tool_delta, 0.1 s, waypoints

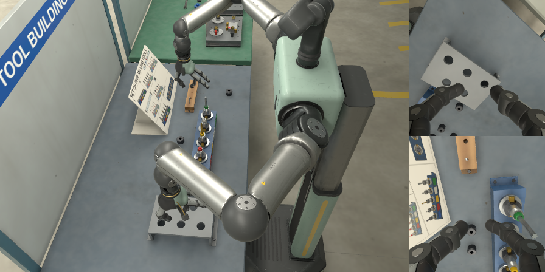R -136 1107 1296, 1 100 -2, 99 -1 -11, 21, tips 0 -20 145, 23 102 129, 0 18 147, -23 102 129. L -143 1031 557, -1 100 0, -90 -1 -44, 32, tips 0 26 145, 23 -103 129, 0 -24 146, -23 -102 129. Base. Camera 1346, -4 75 66, 100 5 0

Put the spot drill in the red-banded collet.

R568484528495497501501t500500500i500499501m500501500r500499501 L500500500500500500501t500500500i500500500m500500500r500500500 B500500500
